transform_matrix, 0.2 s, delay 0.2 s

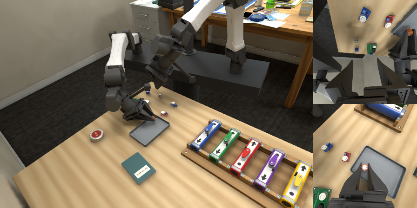R 501 82 36, -15 58 -80, 97 24 -1, 18. L 361 45 113, 12 -62 -78, 98 19 0, 68. Camera 1018 481 655, -62 -45 -64, -51 85 -10
right matrix: -0.186 0.971 -0.147 0.501 0.778 0.237 0.582 0.082 0.600 -0.005 -0.800 0.036; gripper: 0.018
left matrix: -0.142 0.983 0.120 0.361 0.765 0.186 -0.617 0.045 -0.629 0.004 -0.778 0.113; gripper: 0.068

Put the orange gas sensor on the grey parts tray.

right matrix: -0.186 0.973 -0.135 0.503 0.781 0.230 0.581 0.083 0.597 0.003 -0.802 0.025; gripper: 0.014
left matrix: -0.141 0.983 0.121 0.361 0.764 0.186 -0.618 0.045 -0.630 0.005 -0.777 0.113
